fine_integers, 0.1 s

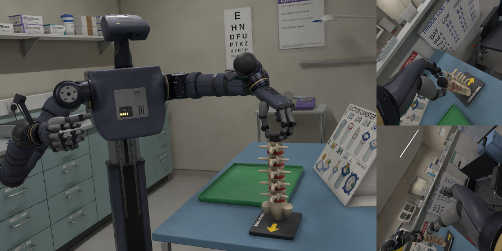R 576 -237 354, 36 92 17, 93 -35 -9, 96, tips 15 -12 123, 21 106 124, 4 106 125, -13 107 122, -28 104 102. L 672 269 265, 0 0 -100, -93 -37 0, 35, tips 15 -22 125, 24 -71 125, 7 -72 125, -10 -40 66, -22 -39 59. Camera 1570 -343 492, -92 36 -17, 38 92 -7
57648,-23687,35363,-13465,-8302,-15065,9600,1494,-1202,12307,2112,10564,12424,394,10632,12533,-1255,10667,12163,-2814,10435,10223,67238,26853,26499,25992,-17637,-40,3503,1491,-2163,12466,2374,-7128,12508,658,-7204,12526,-997,-3991,6605,-2154,-3890,5928

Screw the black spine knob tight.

57697,-23712,35334,-13463,-8304,-15058,9600,1492,-1200,12307,2113,10562,12425,393,10631,12533,-1256,10666,12164,-2815,10434,10224,67257,26753,26482,29138,-11717,-41,2552,1491,-2763,12466,2374,-6728,12508,658,-6703,12526,-1002,-3995,6602,-2133,-3884,5935
